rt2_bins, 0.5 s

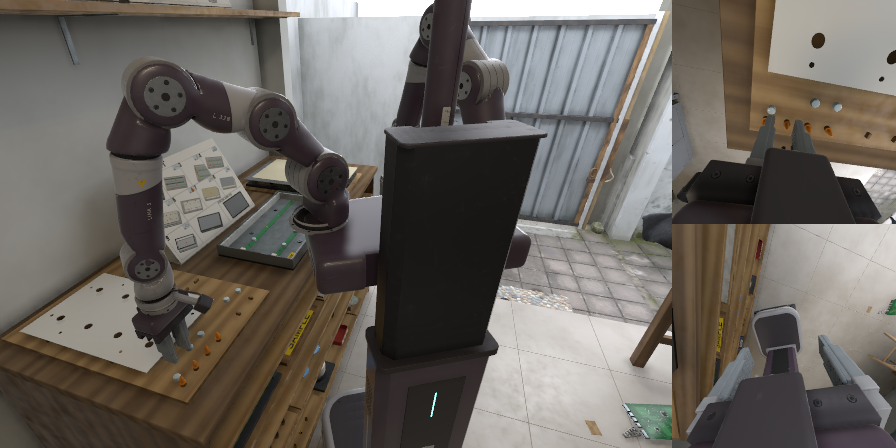R 333 -103 153, 0 0 -100, 0 -100 0, 94. L -65 505 72, 1 -1 -100, 87 -49 1, 26. Base. Camera -607 278 637, 85 -16 -50, -19 -98 -1

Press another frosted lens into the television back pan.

0 128 128 128 128 128 128 0 118 133 109 128 128 128 184 128 128 128
